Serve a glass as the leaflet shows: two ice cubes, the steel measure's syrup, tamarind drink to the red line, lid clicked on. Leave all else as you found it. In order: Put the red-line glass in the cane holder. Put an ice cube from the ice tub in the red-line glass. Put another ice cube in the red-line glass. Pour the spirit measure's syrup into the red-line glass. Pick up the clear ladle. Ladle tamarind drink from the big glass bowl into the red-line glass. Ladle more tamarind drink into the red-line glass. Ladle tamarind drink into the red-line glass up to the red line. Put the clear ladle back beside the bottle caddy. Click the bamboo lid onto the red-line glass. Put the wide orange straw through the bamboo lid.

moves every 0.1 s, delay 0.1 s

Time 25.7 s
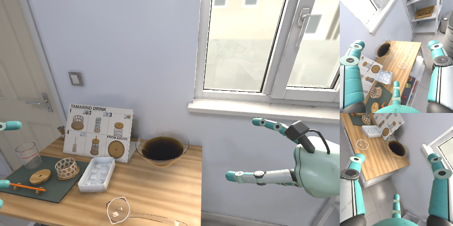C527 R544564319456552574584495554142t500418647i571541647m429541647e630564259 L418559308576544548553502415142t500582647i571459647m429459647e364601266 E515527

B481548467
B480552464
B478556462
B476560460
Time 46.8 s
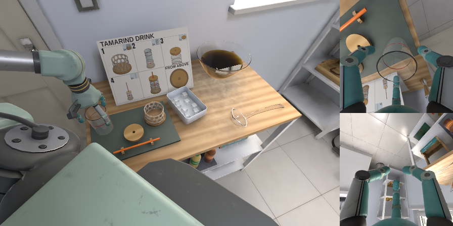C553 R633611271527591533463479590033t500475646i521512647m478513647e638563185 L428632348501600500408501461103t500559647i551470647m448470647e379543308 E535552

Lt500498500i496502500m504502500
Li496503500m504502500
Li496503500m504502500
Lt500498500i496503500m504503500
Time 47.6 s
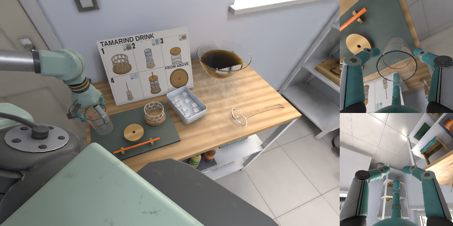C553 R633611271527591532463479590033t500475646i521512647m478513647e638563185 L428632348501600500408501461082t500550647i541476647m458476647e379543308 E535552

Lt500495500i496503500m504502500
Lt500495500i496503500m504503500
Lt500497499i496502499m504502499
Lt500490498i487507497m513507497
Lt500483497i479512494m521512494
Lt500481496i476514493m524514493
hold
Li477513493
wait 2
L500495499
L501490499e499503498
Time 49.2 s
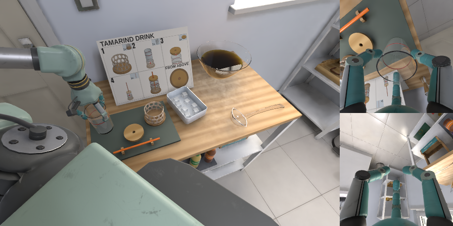C553 R633611271527591532463479590033t500475646i521512647m478513647e638562185 L430628348500600500408500461072t500545646i538478646m462478646e379543308 E535552

L557464516
L564466517
L567468518
L568471519
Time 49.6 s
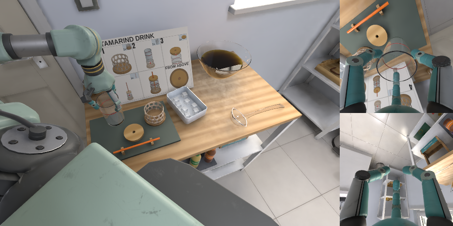C553 R633611271527591532463479590033t500475646i521512647m478513647e638562185 L446618353499600500408499461072t500545646i538478646m462478646e385550319 E535552

L570476519
L570482520
L565490517
L556497515
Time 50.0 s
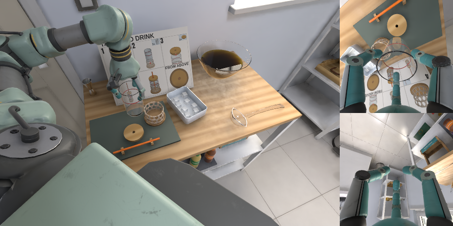C553 R633611271527591532463479590033t500475646i521512647m478513647e637562184 L467610359500600499408500461072t500545646i538478646m462478646e402563337 E535552

L539501509
L523503505
hold
L502501500
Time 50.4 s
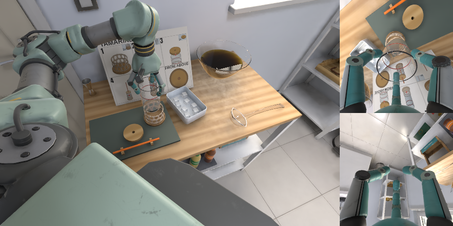C552 R631608269527591532464479591033t500475646i521512647m478513647e634559182 L480607363499600499408499462072t500545646i538478646m462478646e414563346 E535552

hold
hold
hold
hold
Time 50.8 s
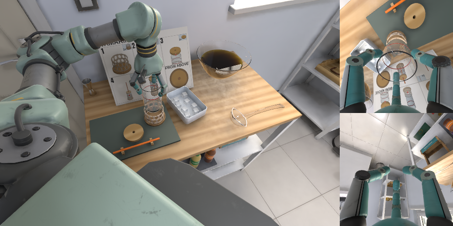C553 R633611271527591533463479590033t500475646i521512647m478513647e637562184 L483611364500600500408499461072t500545646i538478646m462478646e417567346 E535552

L500501499
L500504499
L500512499
L500519499
L500528499
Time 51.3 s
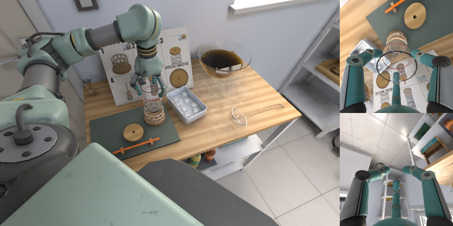C552 R631608269527591532464479591033t500475646i521512647m478513647e635559183 L481609363499600500408499462072t500545646i538478646m462478646e415565346 E535552

L499534499
L499535499
L499531499
L500522499
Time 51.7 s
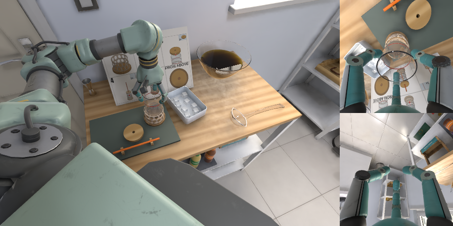C552 R631608269527591532464479591033t500475646i521512647m478513647e635559183 L481620363499600500408499462072t500545646i538478646m462478646e415570345 E535552

L500513499
hold
L499501499
hold
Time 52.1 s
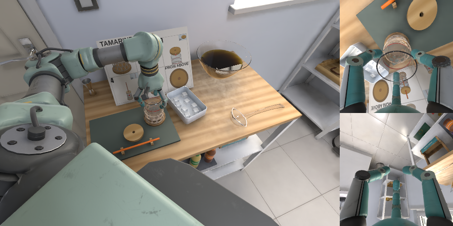C552 R631608269527591532464479591033t500475646i521512647m478513647e635559183 L481626363499600500408499462072t500545646i538478646m462478646e415573344 E535552

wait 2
L499499499t500486498i482509496m517510496
Lt500495499i494503499m506504499
Lt500501500i501500500m499500500
Lt500502500i502499500m498499500
Lt500503500i503499500m498498500
Lt500504500i503498500m497498500
L500499499t500509500i509495500m491495500
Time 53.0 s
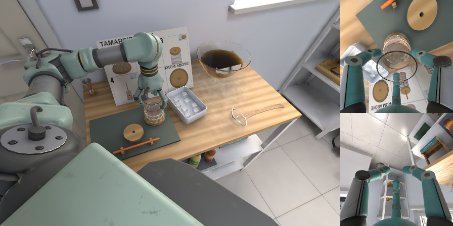C552 R631608269527591532464479591033t500475646i521512647m478513647e635559183 L481626363500600500408500462078t500548646i540477646m460477646e414574344 E535552

Lt500507500m492496500
L500499499
Lm498499500
hold
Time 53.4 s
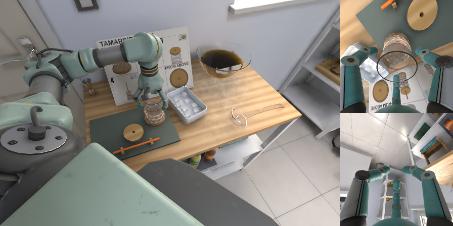C552 R631608269527591532464479591033t500475646i521512647m478513647e635559183 L481626363499600500408499462095t500556646i548473646m452472646e415574344 E535552

L499495499
L499490499
L500480500501501499500
L502470502501502499500t500495500i496502500m504502500
L506464509503507499500t500487500i489506500m511506500
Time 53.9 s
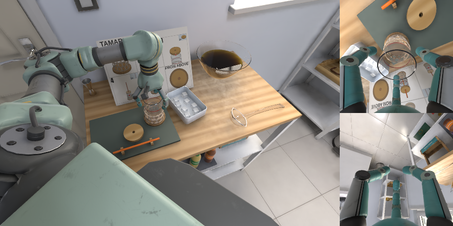C552 R631608269527591532464479591033t500475646i521512647m478513647e635559183 L481624363500600500408500462096t500556646i549472646m452472647e414572344 E535552

L511462516505511499500
L518468523507516498500t500488500i489506500m510506500
L524477528509519497500t500489500i490506500m510506500
L529490530510522496500t500489500i490506500m510506500
